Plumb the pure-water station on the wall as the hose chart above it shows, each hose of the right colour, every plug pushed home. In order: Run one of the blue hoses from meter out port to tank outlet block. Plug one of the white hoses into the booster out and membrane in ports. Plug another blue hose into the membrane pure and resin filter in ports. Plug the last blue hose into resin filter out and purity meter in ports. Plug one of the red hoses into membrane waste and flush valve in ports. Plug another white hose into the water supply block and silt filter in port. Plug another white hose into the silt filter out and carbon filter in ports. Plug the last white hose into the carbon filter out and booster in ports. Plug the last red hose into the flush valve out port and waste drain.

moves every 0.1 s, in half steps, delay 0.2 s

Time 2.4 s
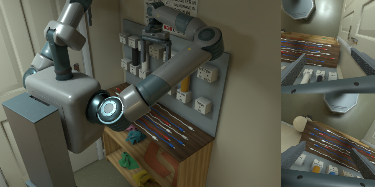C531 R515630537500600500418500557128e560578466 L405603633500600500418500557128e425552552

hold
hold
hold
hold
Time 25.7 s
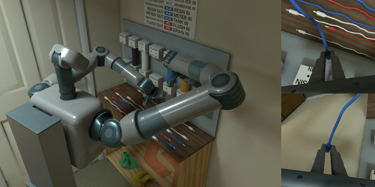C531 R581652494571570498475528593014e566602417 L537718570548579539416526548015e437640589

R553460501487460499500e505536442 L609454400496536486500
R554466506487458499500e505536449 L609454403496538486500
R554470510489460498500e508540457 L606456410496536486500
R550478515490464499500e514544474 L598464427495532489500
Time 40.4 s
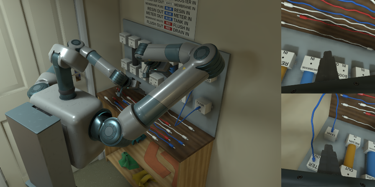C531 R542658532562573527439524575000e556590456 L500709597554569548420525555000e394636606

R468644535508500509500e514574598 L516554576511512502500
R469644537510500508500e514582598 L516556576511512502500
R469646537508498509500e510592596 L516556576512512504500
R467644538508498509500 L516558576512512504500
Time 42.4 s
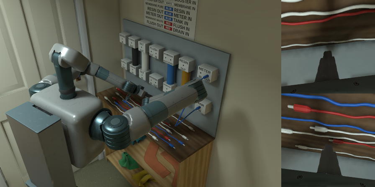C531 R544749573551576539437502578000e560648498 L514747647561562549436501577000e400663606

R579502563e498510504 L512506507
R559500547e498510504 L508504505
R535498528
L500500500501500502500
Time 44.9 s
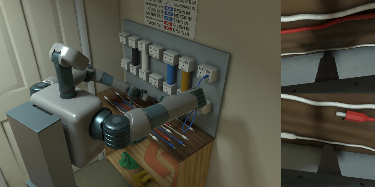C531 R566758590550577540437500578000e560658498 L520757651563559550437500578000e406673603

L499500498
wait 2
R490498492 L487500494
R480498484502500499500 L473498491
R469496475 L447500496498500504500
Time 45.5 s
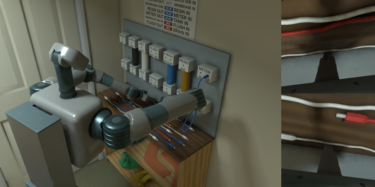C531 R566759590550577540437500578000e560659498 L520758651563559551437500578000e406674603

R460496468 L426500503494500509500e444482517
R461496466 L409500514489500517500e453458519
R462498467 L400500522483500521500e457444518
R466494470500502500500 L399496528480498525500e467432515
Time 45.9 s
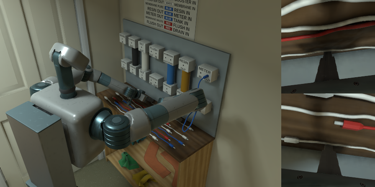C531 R561759586550576541437500578000e561659497 L512758651561561550437500578000e398671606

R470490472500506500500 L407490529481494522500e472440511
R479474475500516500500 L426474526485484517500e478454507
R493460478499528498510 L446460523490472511510
R511458483501540497506 L465460530497460507506
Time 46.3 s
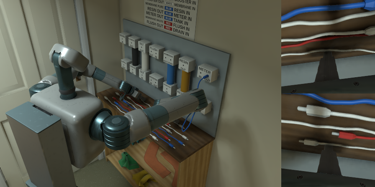C531 R556758582551576540439500579000e561658496 L497757656553573544436500577000e391662608

R525468484499548496508 L474468541502452503500
R534480483500550493500 L478480550506450501506
R538488482499552491503 L477488556509448499507
R536492479498552489500 L472492556509448499500
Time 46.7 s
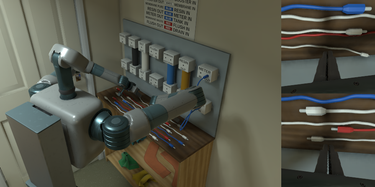C531 R558752579559576528457501590006e558657501 L491752661540575552421499561002e392660608

R532494477498552489503 L468494554512448500503
R526494474498552489500 L467492548511448498500
R520494473501552490503 L463492543512448500503
R516492473501552490500 L460492538512448500500
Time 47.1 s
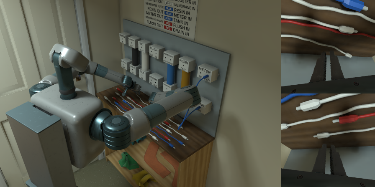C531 R563751576568572509484503599011e553660506 L487751670523573565407497537011e398663607

R510492472501552490500 L460494533510448501500
R505494471498550489500 L458492527509448499500
R500494471498550489505 L458492523511448498505
R494492473498550489500 L456490517511448498500
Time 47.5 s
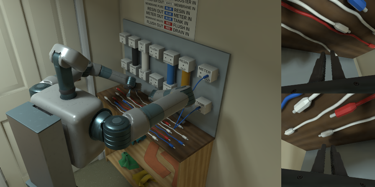C531 R566750572572569488513503599014e547664512 L481750677504569573400497509014e406666605

R487492473501552490503 L456492509512448500503
R483492473501552490500 L456492505510448501500
R478492476501550490500 L458494498510450501500
R478494481499544491500 L463492495509456499500
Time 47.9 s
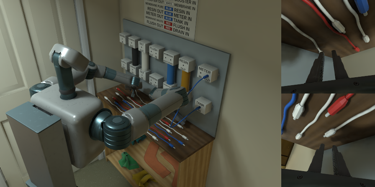C531 R565750568569565468540502591022e540668517 L474749680483565574402498480022e414669602

R480496484500534493500 L470494494507464500500
R486496490499522496500
hold
R497498495
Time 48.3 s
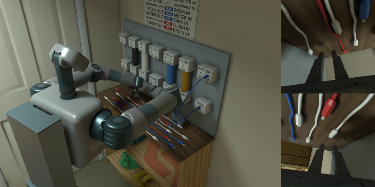C531 R562749565562562452561500579022e534672521 L468749680466562571410500457022e420672598

hold
L498498497
hold
hold
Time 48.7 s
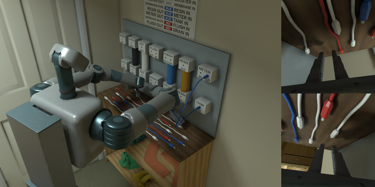C531 R562749565561561450563500577022e533672521 L468749680464561570411500455022e421673598

hold
L498496497
hold
hold
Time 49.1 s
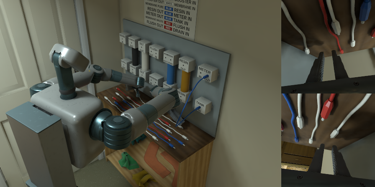C531 R562749565561561450563500578022e533672521 L468749680464561571411500455022e421673598

hold
hold
R490498514500498500500
R480502527502498503500
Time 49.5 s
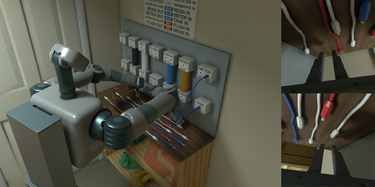C531 R562749565561561450563500578022e533672521 L467749680464561571411500455022e421673598

R480512535509498511500
R485524529516498518500
R496536517519498521500
R502542506519498521500
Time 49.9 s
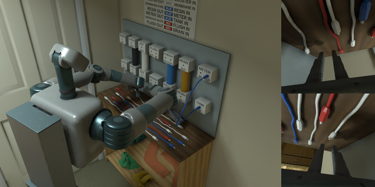C531 R559750569560564452563500578022e530673523 L467749680464561570411500455022e421673598

R503538501514500517500
R502530499510500512500
R499520498
hold
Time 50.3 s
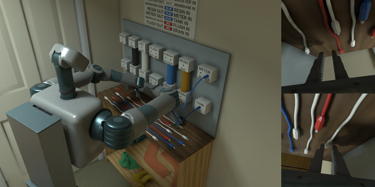C531 R560756571552574458562500578022e535674520 L468749680464561571411500455022e421673598

hold
R499500496501500502500
R499498496501500502478
hold
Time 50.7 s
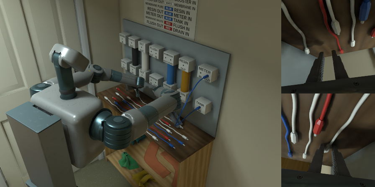C531 R559759571551576460562500578022e535675519 L467749680464561571411500455022e421673598

hold
hold
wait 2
R493488493
R482474488
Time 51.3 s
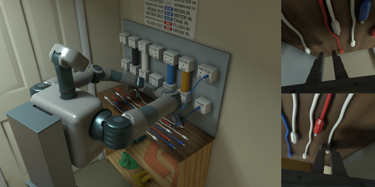C531 R559759571550577460562500578014e536675519 L468749680464561571411500455022e421673598

R469454477500502500500 L501496494
R454438466500504500500e522452493 L504496495
R444428451500514500500e522430493 L509496492500504500500
R436428434500522500500e518420498 L517496489500508500500
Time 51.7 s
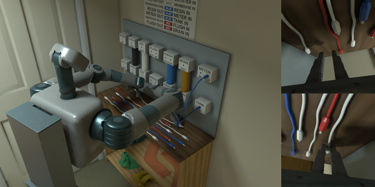C531 R555753569550577460562500578014e539670517 L468749679464561571411500455022e421673598

R430436422498534501500e512416497 L526496485500512500500
R426442412498542501500e511418495 L533496485500514500500e510504493
R423446407498548501500e509426492 L538496482500516500500e510500493
R418448408498550501500e516444485 L540496481500516500500e510502493
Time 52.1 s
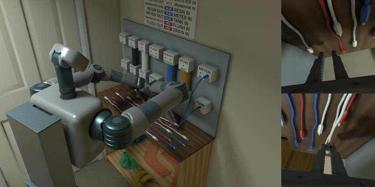C531 R545743558545577454573499569014e543656516 L471749678468561572408500460022e421672598

R415448410498550501500e515446483 L541496478500516500500e510500493
R413448414498550501500e512446482 L541496478501516497500e516498495
R413448418498550501500e514452481 L541498478499518498500e514498496
R416450426498546501500e516462480 L539496479500516500500e512500492
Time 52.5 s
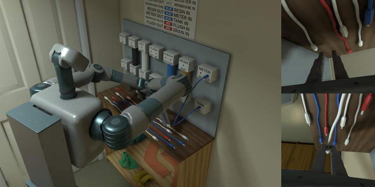C531 R532735544531577444588499547014e546646513 L478748675474561575405500468022e422671598

R430458440498538501500 L531498482500514500500
R447470456498530501500 L523498485500510500500
R466482474 L513498491
hold
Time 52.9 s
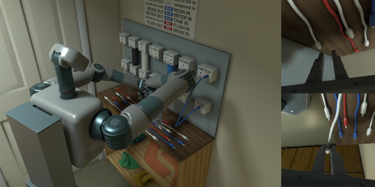C531 R521728534518577438596499527014e548640509 L484748673481561577403500476022e423670597

R491494494
hold
hold
hold
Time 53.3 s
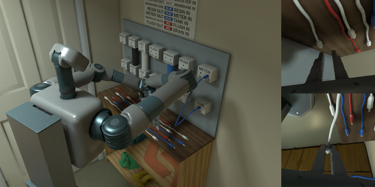C531 R518727532515576437597499523014e549639509 L485748672481562577403500477022e423670597

hold
L506504498
L514510500
L524520501499498498500
L528524503496498498500
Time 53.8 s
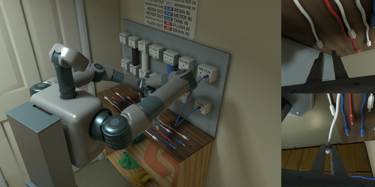C531 R518727532515576437597499523014e549639509 L485749672482562577403500477022e424671597

L525530503487498494500
L516532502476498492500
L506532501470500491500
R499498498 L498526501470500491500
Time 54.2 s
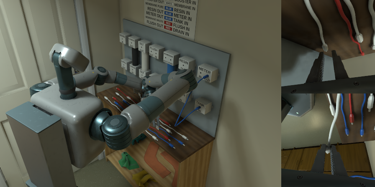C531 R519727532515576437597500523014e549639509 L490753673481565574403500475022e430675593

L497516499
hold
hold
L498498497
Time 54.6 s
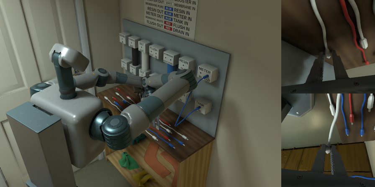C531 R518727532515576437597499523014e549639509 L490758674484576563403501475022e430676592

hold
L498498497500500500478
hold
hold
